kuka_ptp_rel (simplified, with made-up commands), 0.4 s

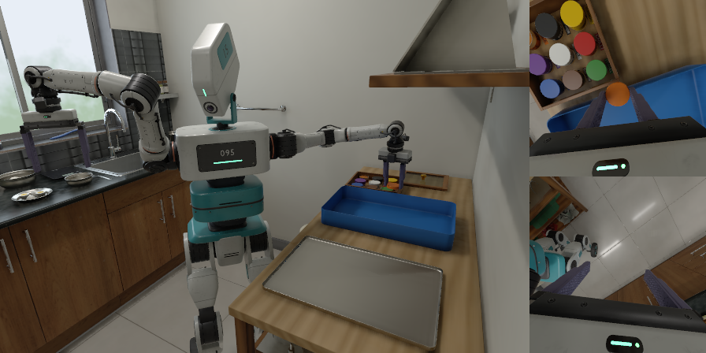R joints 136 -4 65 107 38 97 64, 138 -507 360, 0 0 -100, 0 -100 0, 128. L joints 99 128 -85 82 -103 98 -105, 53 754 108, -6 11 -99, 84 54 1, 55. Torso joints 332. Base. Camera 1190 -136 614, -92 23 -32, 26 97 -3

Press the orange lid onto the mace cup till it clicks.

R: PTP_REL {A1 -0.05, A2 0.02, A3 0.05, A4 0.16, A5 0.06, A6 -0.14, A7 -0.07}
L: PTP_REL {A1 -1.72, A2 8.04, A3 2.25, A4 -5.67, A5 0.00, A6 -1.36, A7 -9.25}
L: GRIP(46.1)
SET_torso({t1 1.0})
